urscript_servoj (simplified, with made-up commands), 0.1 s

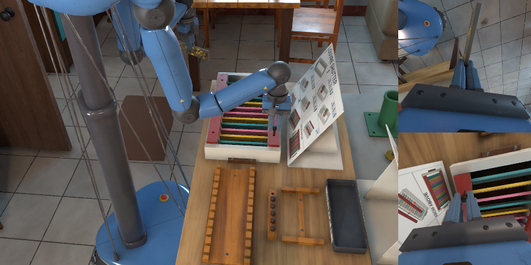R joints 12 4 110 0 -114 -73, 438 -292 125, -1 0 -100, -88 48 0, 14. L joints 23 -8 126 0 -114 -80, 352 331 145, 6 3 -100, 84 54 6, 7. Torso joints 802. Base. Camera -171 -1277 1118, 24 71 -66, 93 -36 -6
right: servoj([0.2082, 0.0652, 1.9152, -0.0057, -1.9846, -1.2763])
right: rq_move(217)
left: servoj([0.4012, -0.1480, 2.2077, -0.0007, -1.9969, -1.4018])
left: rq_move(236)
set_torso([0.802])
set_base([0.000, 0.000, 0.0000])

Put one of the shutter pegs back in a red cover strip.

right: servoj([0.0786, 0.1115, 1.8577, 0.0030, -1.9710, -1.1433])
right: rq_move(255)
left: servoj([0.4018, -0.1480, 2.2080, 0.0001, -1.9973, -1.4020])
left: rq_move(255)
set_base([0.000, 0.000, 0.0003])
